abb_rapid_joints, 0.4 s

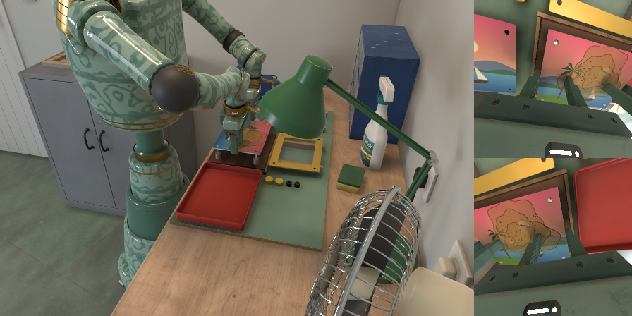R joints 72 30 -105 110 87 -78 109, 339 -72 963, -1 13 -99, -1 -99 -13, 48. L joints 38 29 -65 111 84 -112 104, 340 83 962, 0 -14 -99, 0 -99 14, 48. Torso joints 486. Base. Camera 584 -968 1534, -22 80 -56, 97 26 -1
T_ROB_R: MoveAbsJ [71.6,29.5,-104.6,110.0,87.4,-78.5,108.7], vmax, fine, tool0;
T_ROB_R: g_MoveTo 47.9;
T_ROB_L: MoveAbsJ [37.7,29.0,-64.5,111.3,84.3,-112.0,104.5], vmax, fine, tool0;
T_ROB_L: g_MoveTo 47.9;
Set_torso [485.6];
Set_base [0.0,0.0,0.0];

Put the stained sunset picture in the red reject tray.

T_ROB_R: MoveAbsJ [73.2,30.0,-104.0,111.7,89.1,-79.3,109.4], vmax, fine, tool0;
T_ROB_R: g_MoveTo 47.2;
T_ROB_L: MoveAbsJ [39.4,29.2,-64.5,113.0,87.1,-113.6,106.7], vmax, fine, tool0;
T_ROB_L: g_MoveTo 47.2;
Set_base [-0.1,0.0,0.0];
